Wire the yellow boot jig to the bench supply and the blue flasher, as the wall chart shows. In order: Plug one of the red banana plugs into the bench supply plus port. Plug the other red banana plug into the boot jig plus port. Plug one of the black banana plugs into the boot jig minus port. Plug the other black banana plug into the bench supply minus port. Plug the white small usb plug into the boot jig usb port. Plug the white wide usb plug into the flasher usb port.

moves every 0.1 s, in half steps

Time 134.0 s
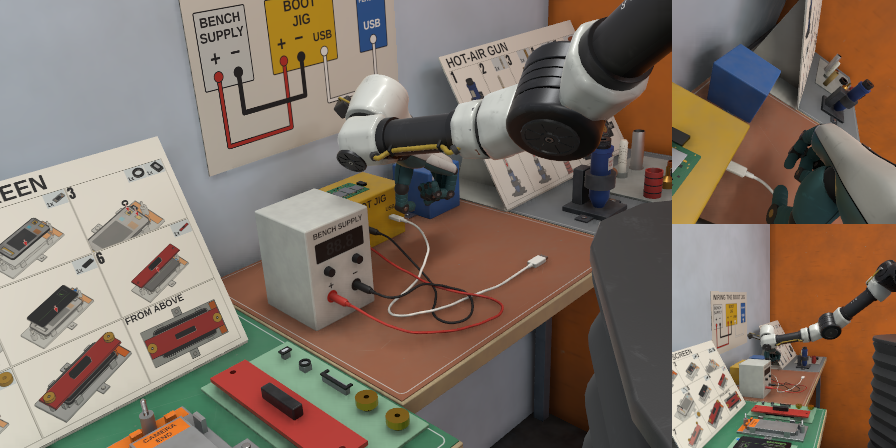C525 R521617515492600504580504560011t518529607i518566608m507543575r490540566l479539559e550555431

R486496502502494500500 B508508488
R486494502502494500500 B508507488
R488496504 B507507489
R488496502500496502500 B506507490
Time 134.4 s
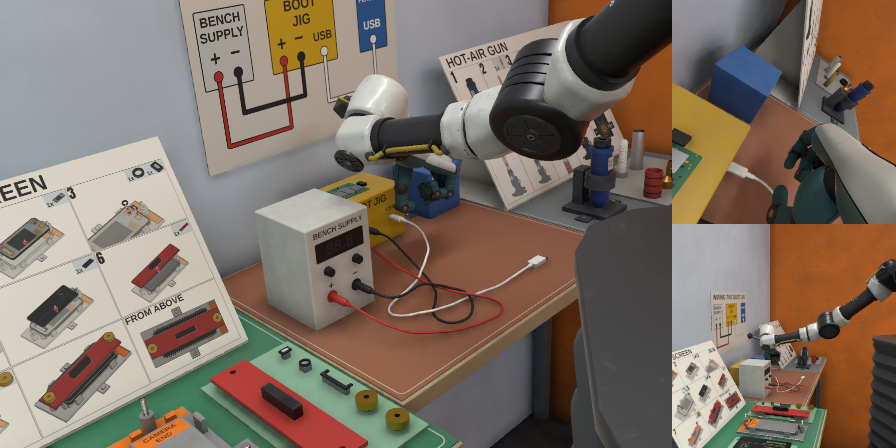C525 R521617516492600505580504560011t518529607i518566608m507543575r490540566l479539559e546553428

R490494499500496500500 B506506491
R494494499500496500500 B505506491
R492496499 B504505492
R494496499500498500500 B504504493
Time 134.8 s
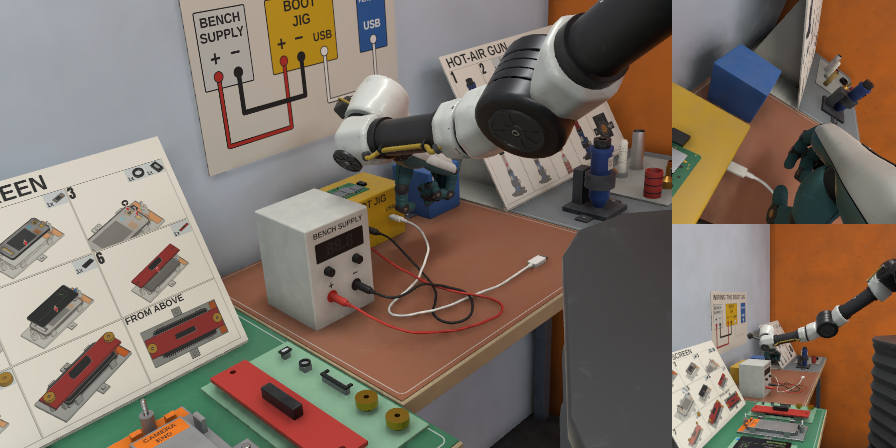C525 R521617515492600504580504560011t518529607i518566608m507543575r490540566l479539559e542552427

R496494499500498500500 B504504495
R498494498500498500500 B503504496
R495494497502498500500 B503503496
B502502497
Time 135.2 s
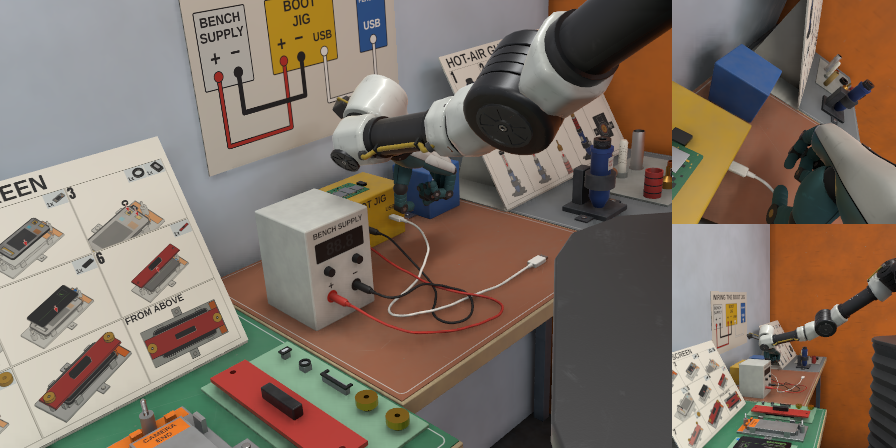C525 R520617515492600504580504560011t518529607i518566608m507543575r490540566l479539559e540550426

B501501498
hold
R504494497
hold
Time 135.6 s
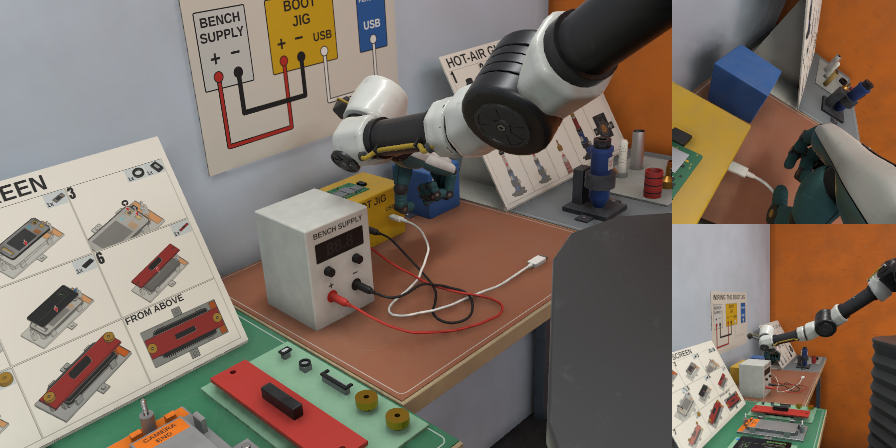C525 R521617515492600505580503560011t518529607i518566608m507543575r490540566l479539559e539550426

hold
R501494494500498500500
hold
hold
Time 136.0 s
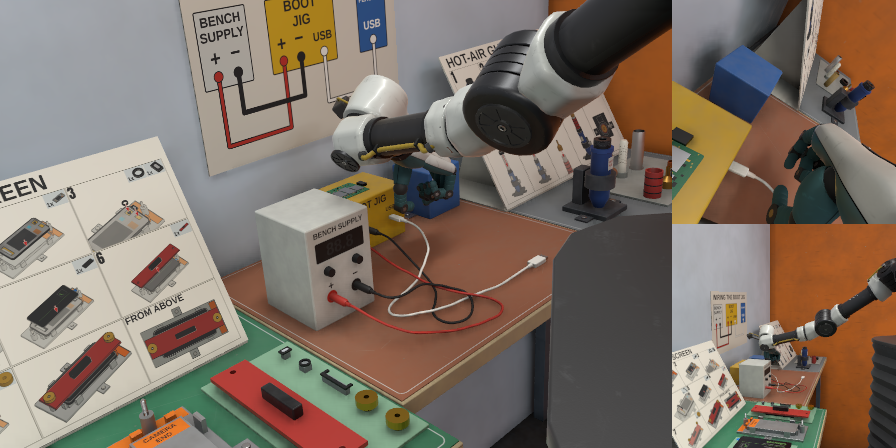C525 R521617515492600504580504560011t518529607i518566608m507543575r490540566l479539559e540550426

hold
R516490486500508500500
R531484475502518500500
R542484470502522502500
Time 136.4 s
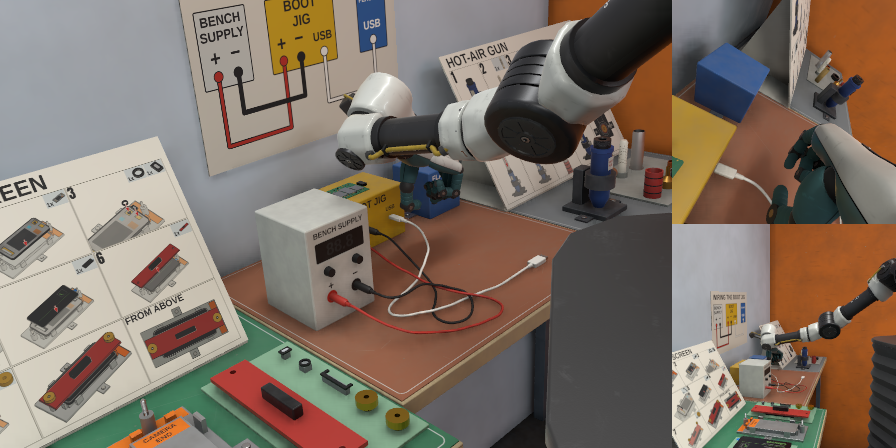C525 R524616513493600506584503554011t518529607i518566608m507543575r490540566l479539559e545553426

R546486467502524502500
R549488464500530500500
R551492462500534500500
R553496462502534500500
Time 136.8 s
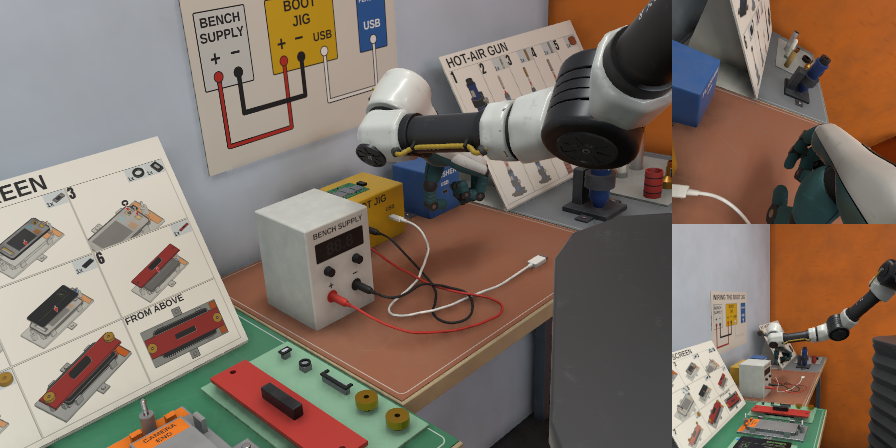C525 R534615506494599509594503535011t518529607i518566608m507543575r490540566l479539559e558556426

R555498462502534498500
R555498462500536498500
R555500462500536498500
R555502464500536498500
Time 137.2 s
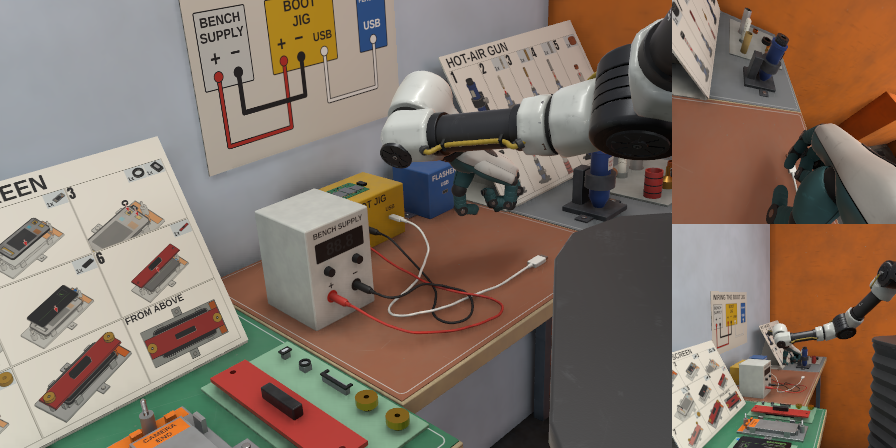C525 R546615499498599511599501511011t518529607i518566608m507543575r490540566l479539559e570556427

R553506464502534498500
R550516466502534500500
R546526469500534500500
R536536472500532498500
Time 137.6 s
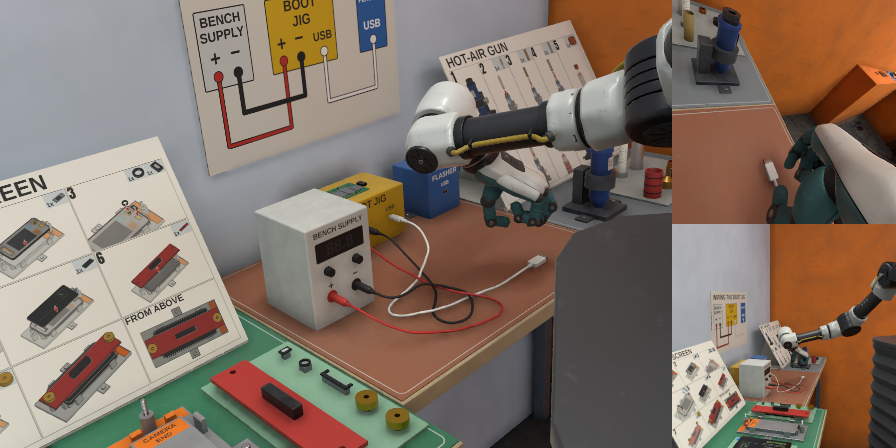C525 R556620493501599512599501486011t518529607i518566608m507543575r490540566l479539559e578554428

R531542477500528498500
R520544483
R516538487500506500500
R509522491
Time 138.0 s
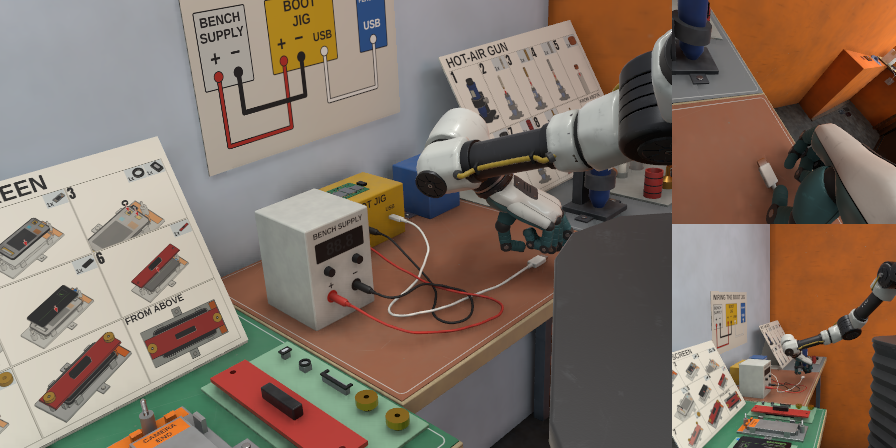C525 R560629490503599512597500476011t518529607i518566608m507543575r490540566l479539559e576557425

hold
hold
hold
R495508497500500498500
R493520497
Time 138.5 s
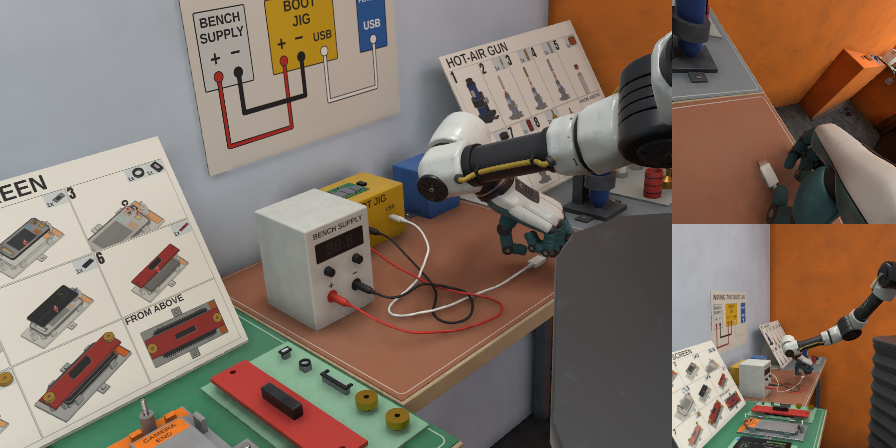C525 R560630490503599512597500476011t518529607i518566608m507543575r490540566l479539559e575558424

R493522497
R498516498
R499512496
R501508496
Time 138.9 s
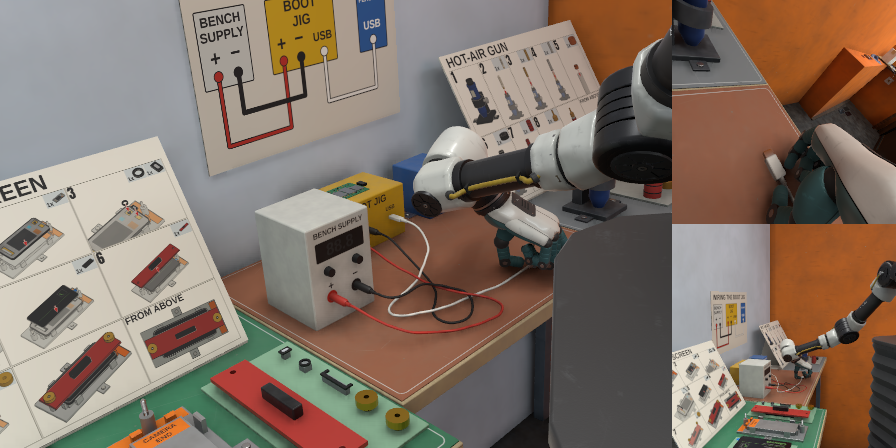C525 R560635490503599511597499476011t518529607i518566608m507543575r490540566l479539559e569561422

hold
hold
Rt500504500i500495500
hold
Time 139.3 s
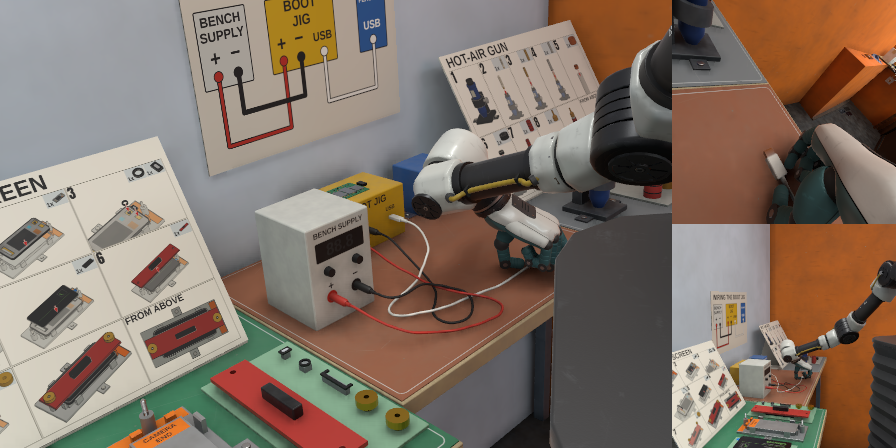C525 R559636490503599512597500476010t517529606i518565608m507543575r490540566l479539559e569561422

hold
Rt500502500i501495500
Rt500502500
Ri501495500
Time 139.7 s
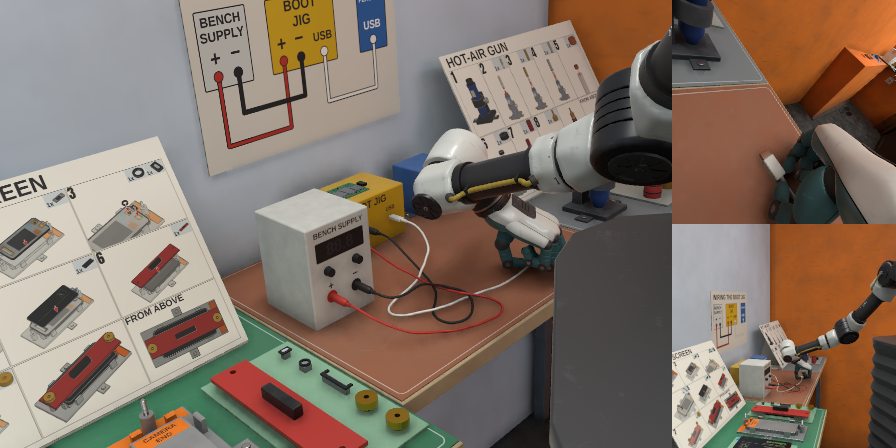C525 R560636490503599512597499476003t517533606i519559608m507543575r490540566l479539559e569561422

Rt500501499i500498499m499500499
Rt501508496i501492495m500500497r500500498l500501498
Rt502516491i503486490r500500497l501500497
Rt503519490i504483489m500500497
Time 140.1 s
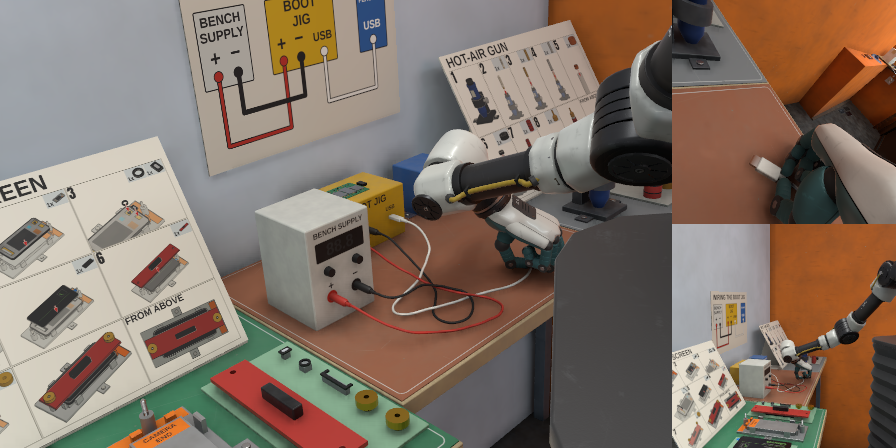C525 R560636490503599512597499476000t518537604i519554605m507543572r490540564l479539558e569561422

Rt501512494i502489494m500500497r500500497l501501497
Rt500508497i501492497m500500497r500500497l501500498
Rt500506498i501494498m500500497l500500498
Ri501493497m500500497r500500497l500500498
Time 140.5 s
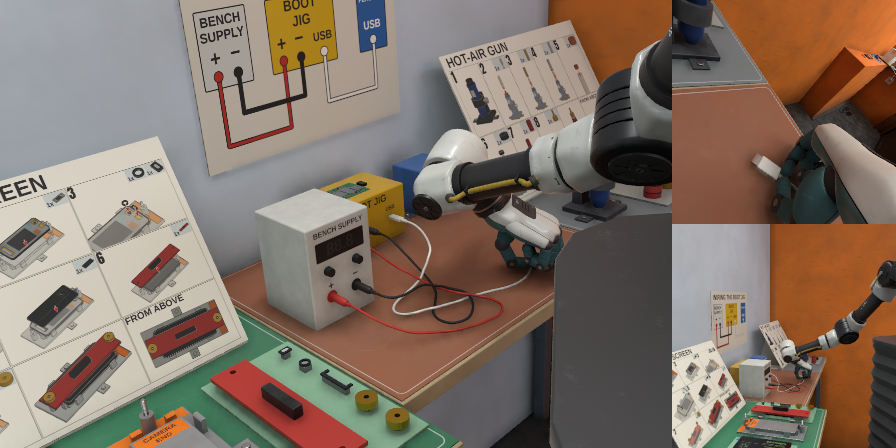C525 R560636490503599512597499476000t518538605i519553606m507544569r490540561l479539555e569561422

Rt501509495i502491495m500500497l500500498
Rt501512494i502489494m500500497r500501497l500501498
Rt502513493i503488493m500500497l500501498
Rt502514492i503487492r500501498
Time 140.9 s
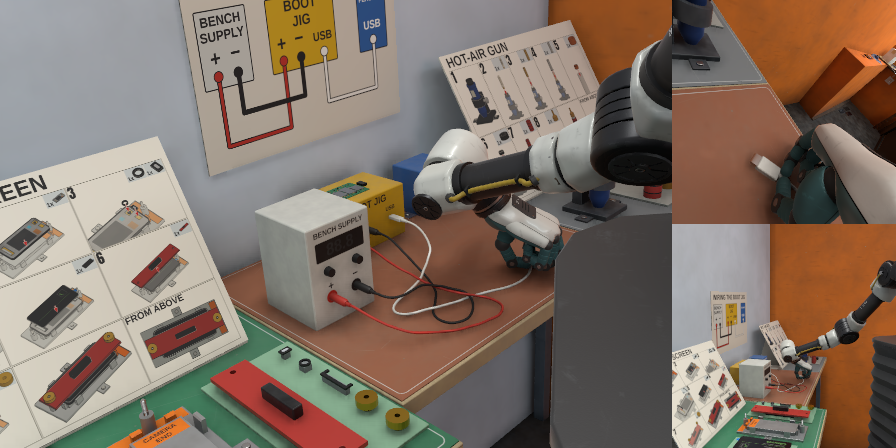C525 R560636490503599512597499476000t518538605i519553607m507544565r490541558l479540552e569561422

Rt502515491i503486491m500501498r500501499l500501499
Ri503486492l500501499
R500494498t502514492i503487492m500501499r500501499
R500488498r499501499
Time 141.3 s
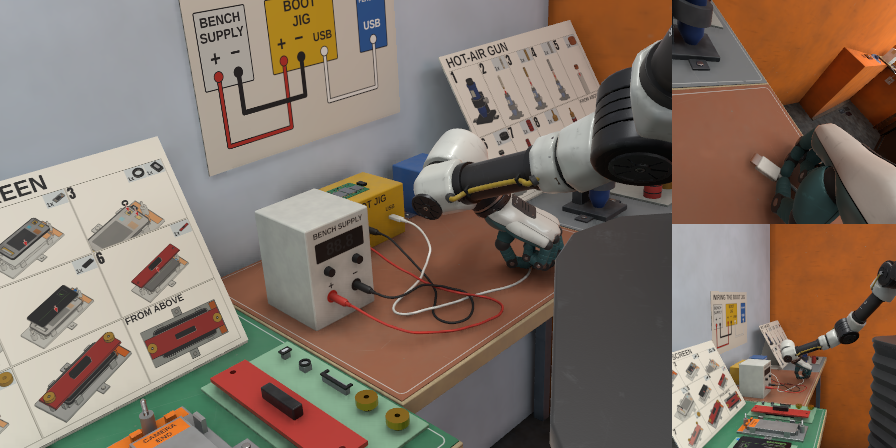C525 R560635490503599512597499476000t518538606i519553607m507545563r490542557l478541551e569561422

R500480498
R500472498t501510495i502490495r500501499
R500464498t500506497i501494497
R499458496
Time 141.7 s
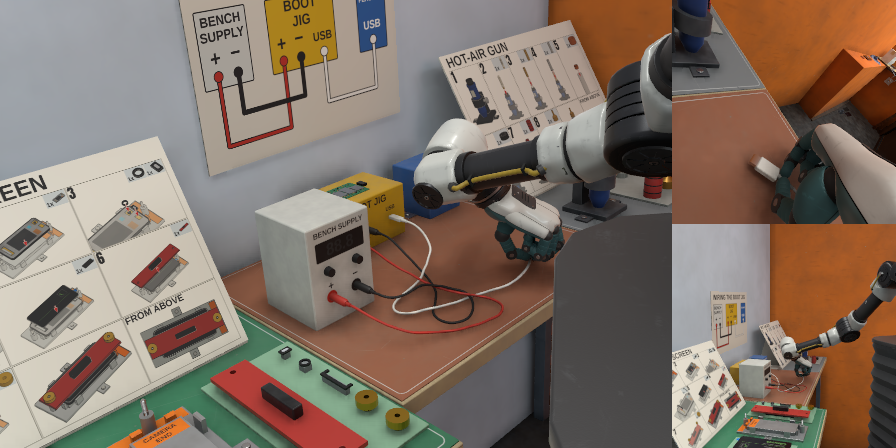C525 R559631490503599512597500476000t518538606i519552608m507545563r490543556l478542551e573559424

R501454496t500507496i501494496
R502450498t501508496i502493496
R500458498
R500476498t501507496i501494496
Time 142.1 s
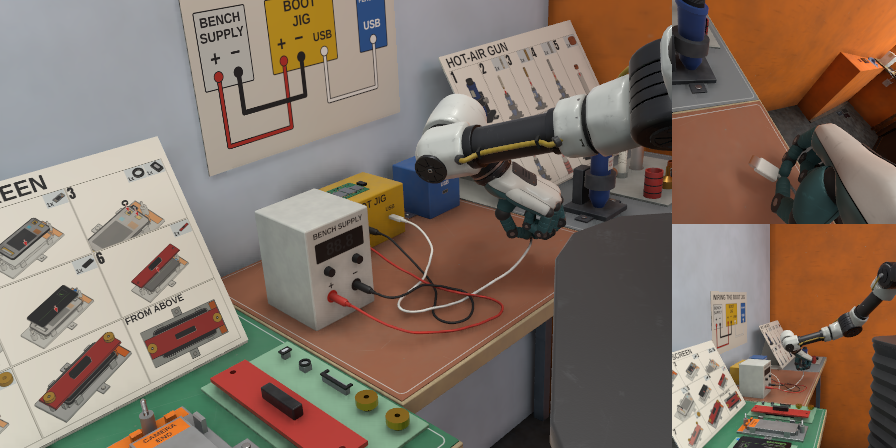C525 R560622490503599512597500476000t518538606i521553608m507545563r490543556l478542551e580554427

hold
hold
Rt501507497
R498494500500498500500
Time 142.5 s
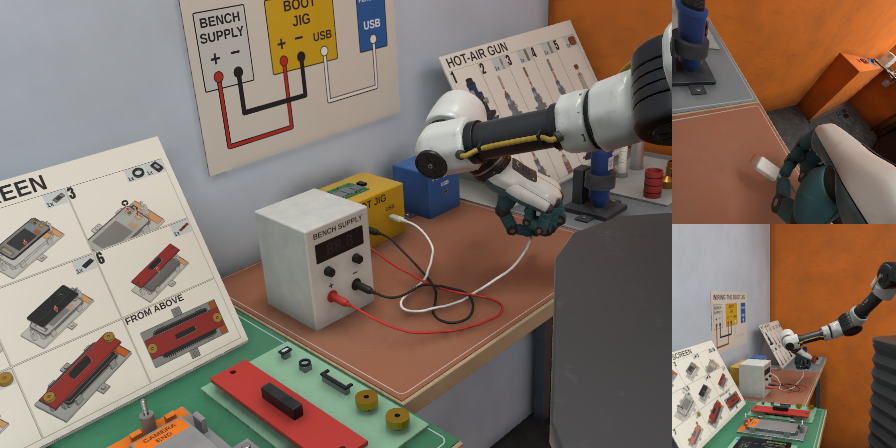C525 R560622490503599512597499476000t518538606i519553608m507545563r490543556l478542551e580554427

R498484512498490498500
R494474527498480498500
R493472537497472496500
R492476544497470496500
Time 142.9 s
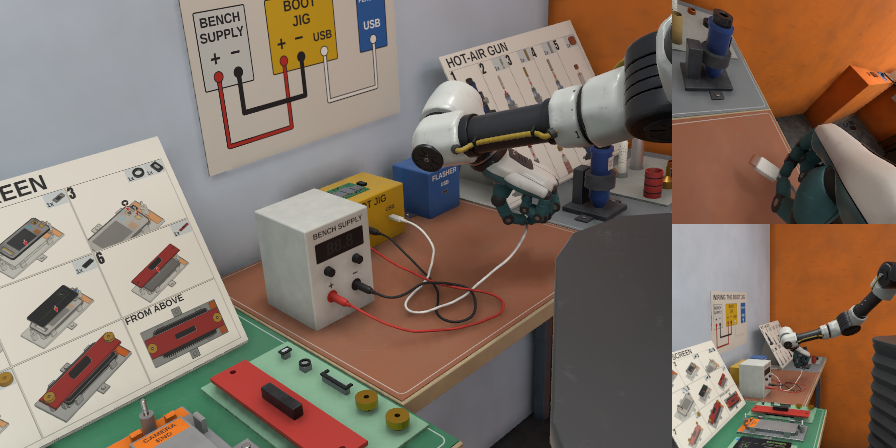C525 R559618495503599510599498489000t517538607i519553608m507545563r490543556l478542551e578553428

R491484548495470497500t501507496i502493496
R489488548497470496500t501509495i502491495
R489490548497470496500t501510494i501490494
R491494548497470496500t501512493i501489493
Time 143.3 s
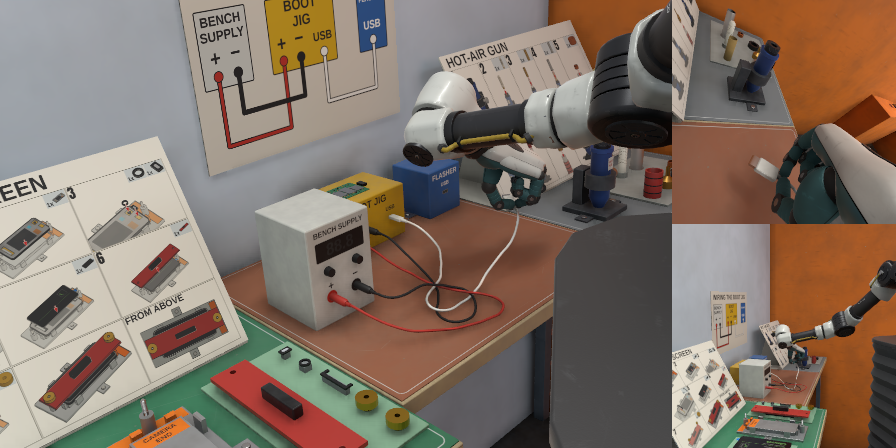C525 R557616506504600508599496510000t517538607i520553608m507545563r490543556l478542551e569553429

R491496548499470496500t502513492i502488492
R492498542499472496500t502515491i501486491
R494498525499482496500
hold
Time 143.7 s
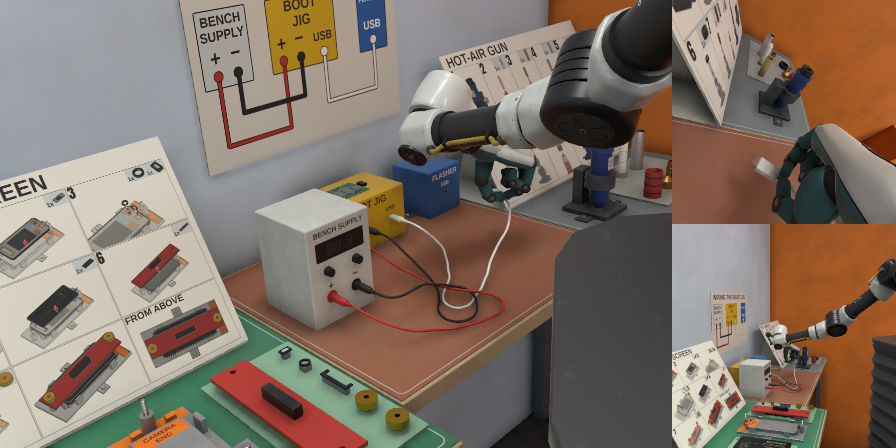C525 R555617515505600506596493528000t517538607i519552609m507545563r490543556l478542551e558552430

Rt502514492i502487491
Rt501510495i501491494
Rt501508496i501493495
hold
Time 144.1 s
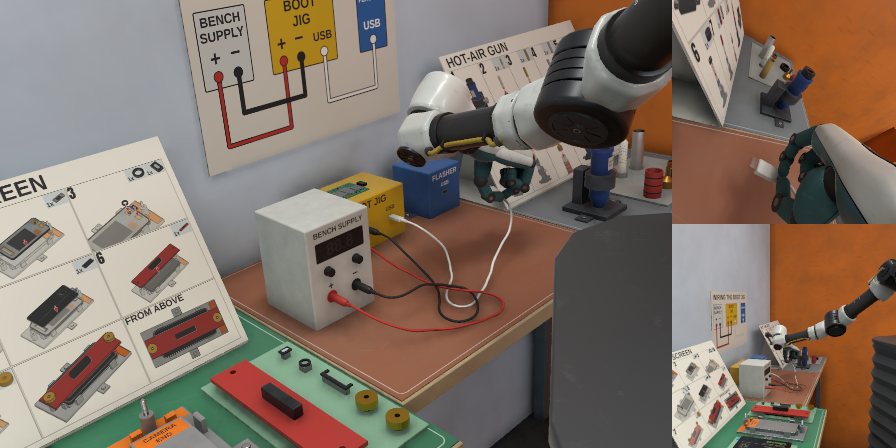C525 R555617515505600507596493528000t517538607i522552609m507545563r490543556l478542551e558552429

hold
R501494494
hold
R503494493
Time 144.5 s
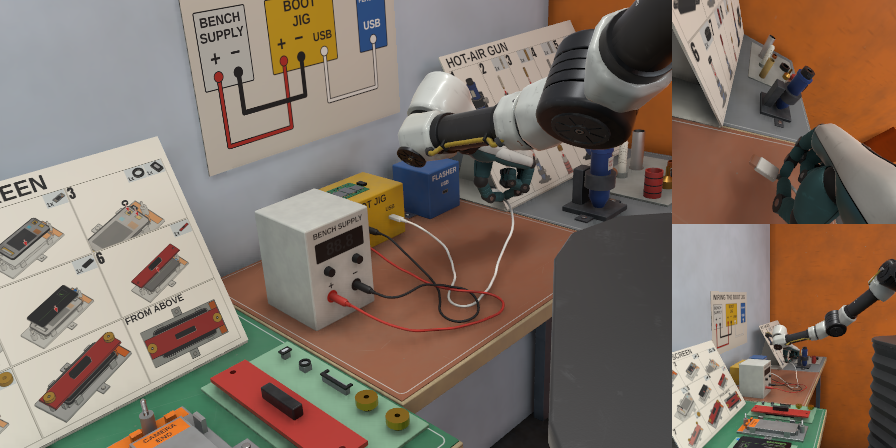C525 R555617515505600507596493528000t517538607i519553609m507545563r490543556l478542551e558552429

hold
hold
hold
hold
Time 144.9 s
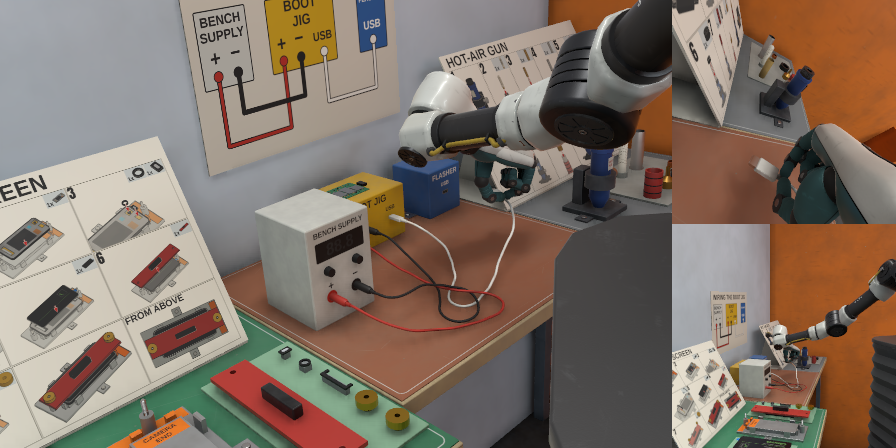C525 R555617514505600507596493528000t517538607i519553608m507545563r490543556l478542551e559552429

R501494494 B499499501
R503494492 B499498502
R505494491 B498497503
R505494491500502500500 B497496503
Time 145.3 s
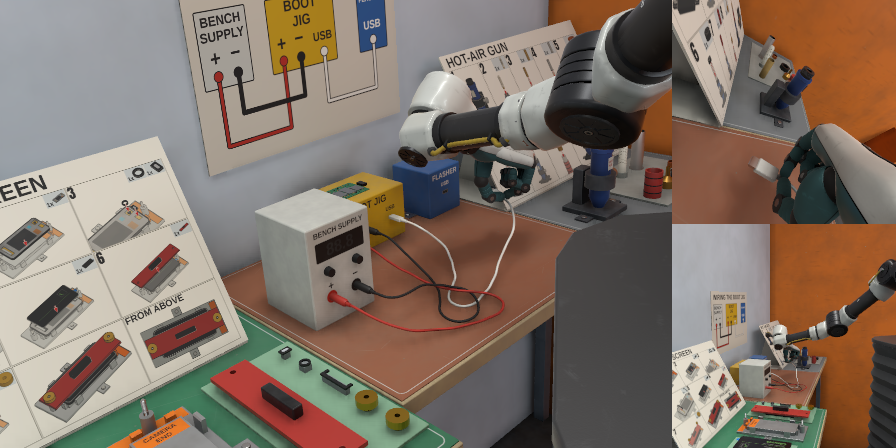C525 R555617514505600507596493528000t517538607i519552608m507545563r490543556l478542551e561553430

R504496489 B496495504
R504496487500502500500 B496494505
R506494485500504502500 B496494506
R506494483 B495493507
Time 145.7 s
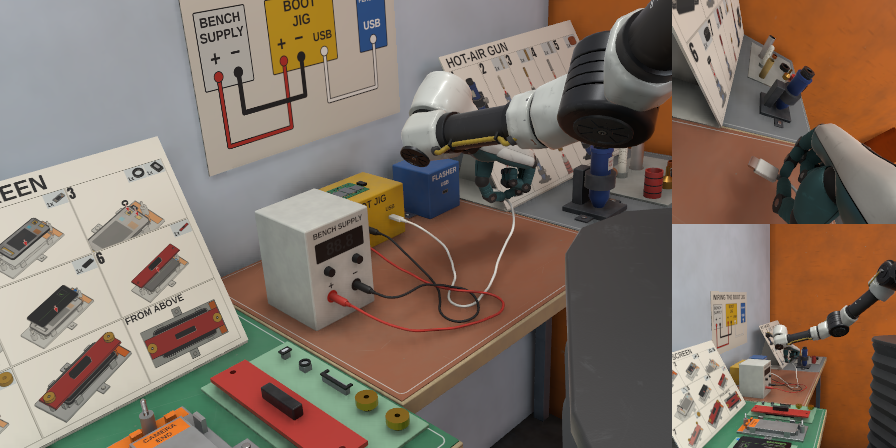C525 R555617514505600507596493528000t517538607i519552608m507545563r490543556l478542551e565553432

R506494483500504500500 B494492508
R508496483 B493491509
R509496480500504500500 B493490509
R509496480500504500500 B493489509
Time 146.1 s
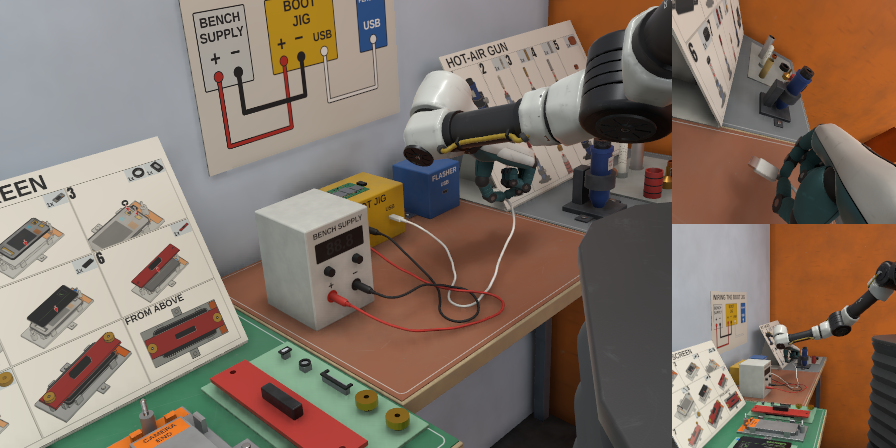C525 R556616514505600507596493528000t517538607i519553608m507545563r490543556l478542551e571554435

R509496478500504500500 B492489510
R507496479500504500500 B492489511
R509494476500506500500 B492488512
R509494476500506500500 B491487512
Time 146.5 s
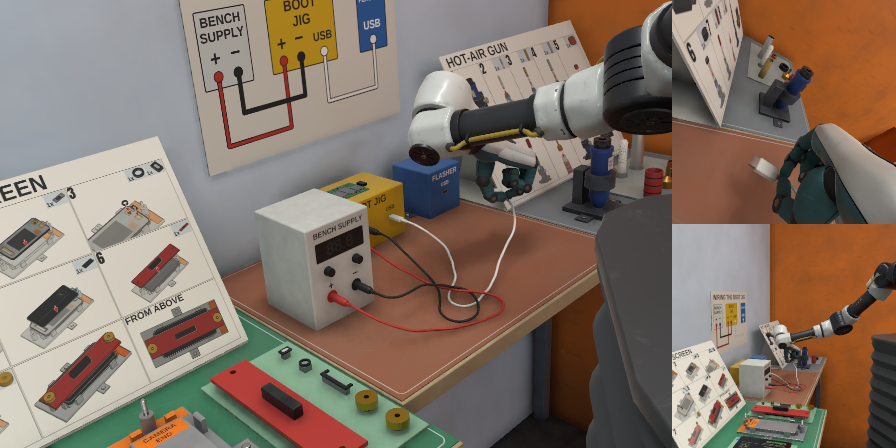C525 R556616514505600508596493528000t517538607i519553608m507545563r490543556l478542551e577553439

R511496478500506500500 B490487512
R511496476500506500500 B490486512
R510496474498506500500 B491486512
R509496476498506500500 B491486513
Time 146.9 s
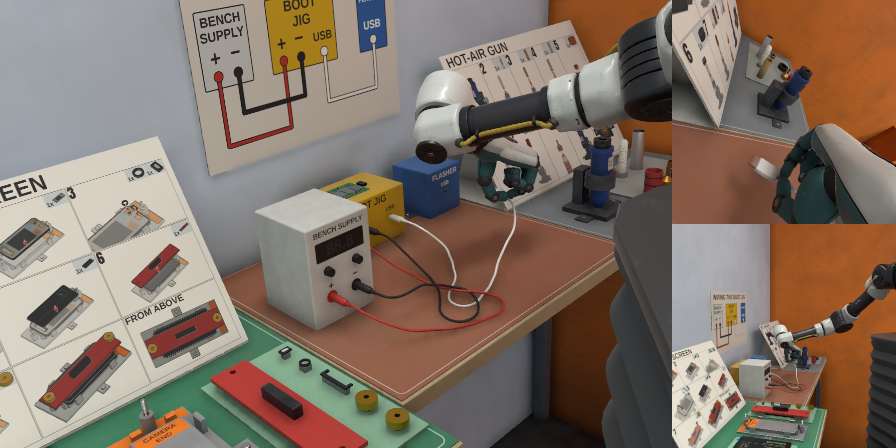C525 R556616514505600507596493527000t517538607i519553608m507545563r490543556l478542551e584552445

R509496476500506500500 B490486513
R509496476500506500500 B490487513
R510496474500506500500 B490486513
R510494474500506500500 B490486513
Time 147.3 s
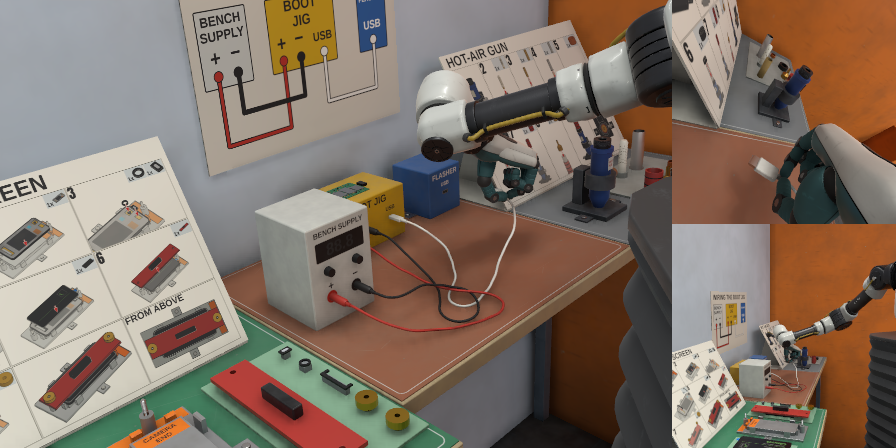C525 R556616514505600508596493527000t517538607i519553608m507545563r490543556l478542551e590550452

R509496476 B490486513
R509496476498504500500 B491487512
R509496476500506500500 B491487512
R507494477500506500500 B491487512
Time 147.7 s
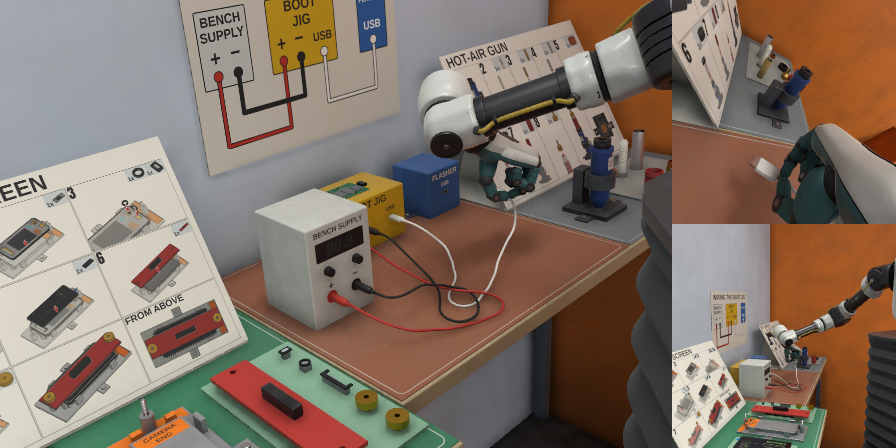C525 R557616514505600508596493527000t517538607i519553608m507545563r490543556l478542551e594547459

R507496479500506500500 B492488511
R507496481 B492489511
R507496479500504500500 B492489510
R507496481500504498500 B492489510
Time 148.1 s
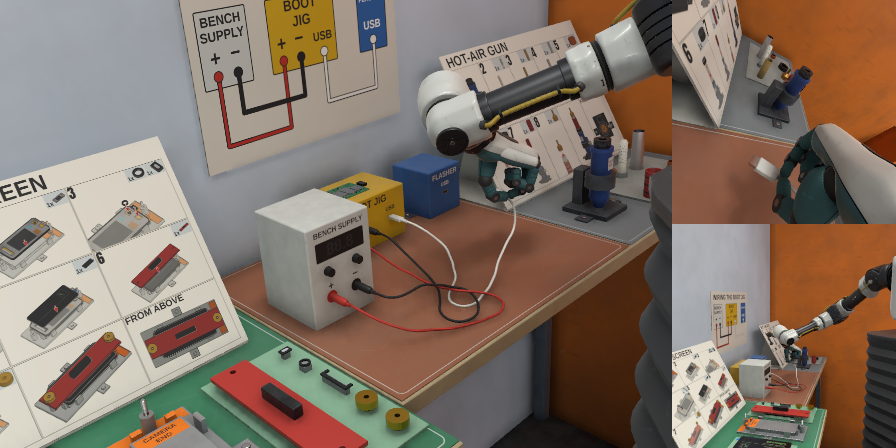C525 R557616514505600508596493528000t517538607i519553608m507545563r490543556l478542551e597544465

R508496483498506498500 B493490509
R506496485 B494491508
R506494483500504500500 B494492508
R504494483 B494492507
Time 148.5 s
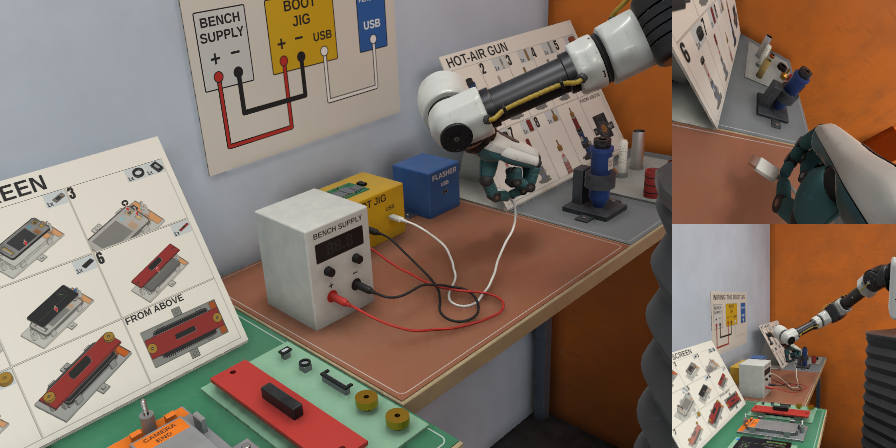C525 R557616514505600507596493527000t517538607i519553608m507545563r490543556l478542551e599542471

R504496487500502500500 B495493506
R504496489500502500500 B496494505
R503496490500502500500 B497495505
R501496492500502500500 B497496504
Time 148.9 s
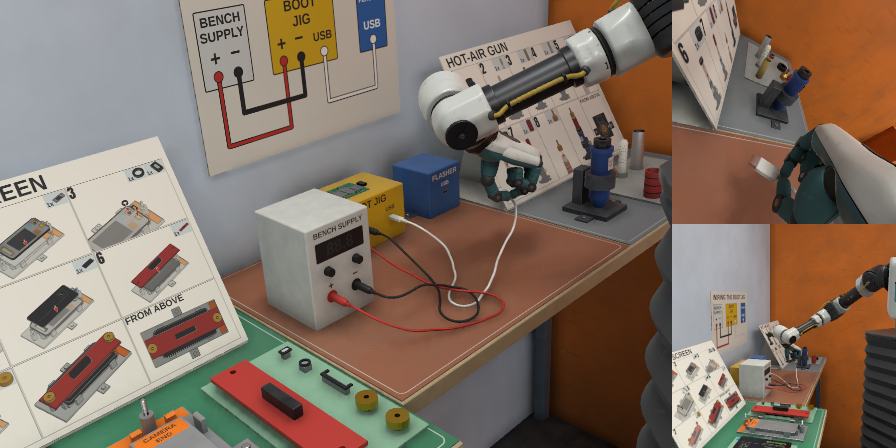C525 R557616514505600507596493527000t517538607i519553608m507545563r490543556l478542551e600540474

R499496494 B498497503
R501496494
hold
hold
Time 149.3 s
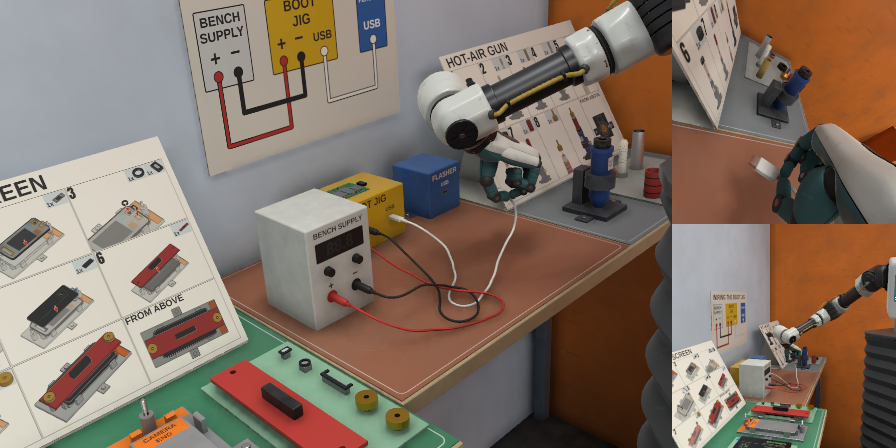C525 R557617514505600507596493527000t517538607i519553608m507545563r490543556l478542551e600540475

hold
hold
R493498519500488498500
R485500539498478498500
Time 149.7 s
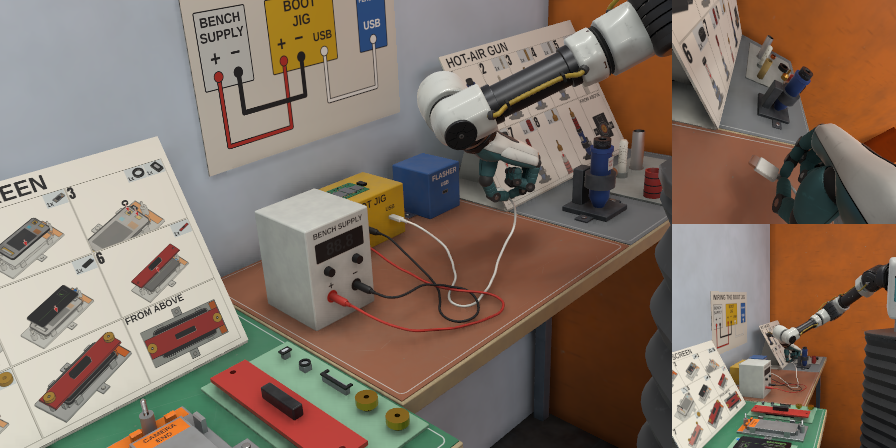C525 R557617515506600507595493530000t517538607i519553608m507545563r490543556l478542551e599541474

R483500547497472496500t502509495i502491495
R483500549499470496500t502510494i502490494
R485504549499468496500t502511493i502489493
R485508551499468494500t502513492i503488492
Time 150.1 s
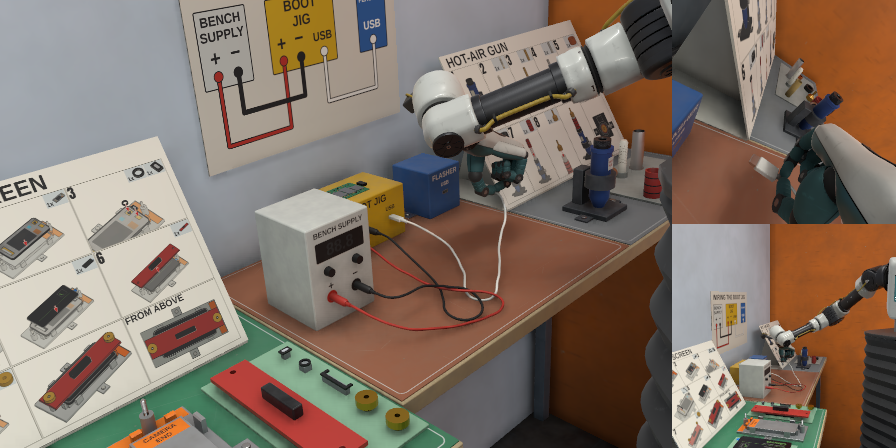C525 R553618526507600506587491549000t517538607i519553609m507545563r490543556l478542551e596547471

R485512549501468494500t502514491i502487491
R482518545501470496500t503516490i503485490
R481522537502478498500
R482524527502486498500
